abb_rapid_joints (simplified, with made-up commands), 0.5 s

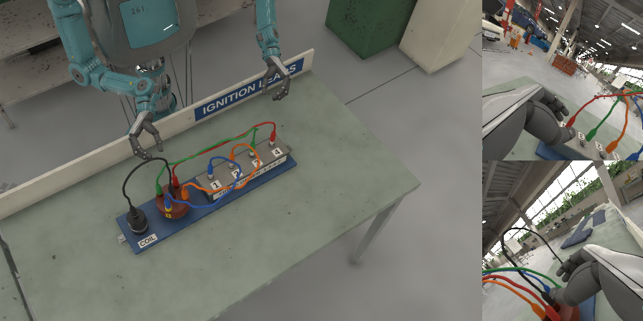R joints 10 7 -26 103 -59 -67 147, 546 -224 217, 96 9 -27, 9 -100 -2, 24, tips 15 27 124, 21 67 126, 4 66 126. L joints 15 49 -33 103 11 -16 118, 536 220 205, 46 -82 -34, -86 -50 4, 24, tips 15 -27 124, 21 -66 125, 4 -66 125. Torso joints 420. Base. Camera 1339 -439 1390, -45 30 -84, 54 84 2
T_ROB_R: MoveAbsJ [10.0,6.8,-26.2,103.2,-58.5,-67.1,147.1], v10, fine, tool0;
T_ROB_R: g_MoveTo 23.8;
T_ROB_R: Set_thumb [15.4,27.2,124.3];
T_ROB_R: Set_index [21.3,66.6,125.7];
T_ROB_R: Set_middle [3.6,65.6,125.5];
T_ROB_L: MoveAbsJ [15.2,49.1,-33.0,103.5,11.3,-16.2,117.7], v10, fine, tool0;
T_ROB_L: g_MoveTo 23.9;
T_ROB_L: Set_thumb [15.1,-27.2,124.4];
T_ROB_L: Set_index [21.5,-65.9,125.5];
T_ROB_L: Set_middle [3.7,-66.2,125.3];
Set_torso [420.4];
Set_base [0.0,0.0,0.0];

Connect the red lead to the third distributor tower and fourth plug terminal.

T_ROB_R: MoveAbsJ [8.5,11.4,-26.6,111.2,-54.4,-70.9,144.1], v80, fine, tool0;
T_ROB_R: g_MoveTo 24.0;
T_ROB_R: Set_thumb [15.6,27.6,124.3];
T_ROB_R: Set_index [21.2,66.7,125.7];
T_ROB_R: Set_middle [3.6,65.8,125.6];
T_ROB_L: MoveAbsJ [9.8,56.4,-28.3,111.0,13.4,-16.8,120.2], v100, fine, tool0;
T_ROB_L: g_MoveTo 24.1;
T_ROB_L: Set_thumb [14.9,-27.0,124.3];
T_ROB_L: Set_index [21.4,-65.5,125.7];
T_ROB_L: Set_middle [3.6,-66.3,125.3];
